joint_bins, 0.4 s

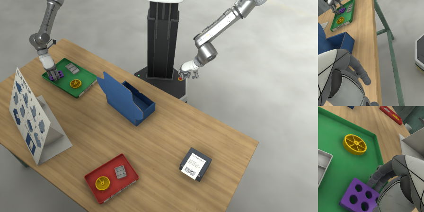R joints 8 71 -29 70 115 -41 -65, 484 -649 820, 0 -1 -100, 84 54 0, 51, tips 13 16 134, 26 83 135, 7 84 135, -11 44 67. L joints 94 53 -123 112 114 -21 -46, 541 182 949, 2 18 -98, 10 98 18, 21, tips 15 -25 122, 17 -77 123, 7 -47 80, -11 -44 71. Torso joints 853. Base. Camera 1565 36 2052, -59 -1 -81, -7 100 4

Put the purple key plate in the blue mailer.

125 135 129 138 128 130 135 89 127 129 128 128 128 128 128 128 128 128 129 126 128 128 128 128 128 128 128 52 128 128 128 128 128 128 128 128 128 128 128 128 128 128 128 128
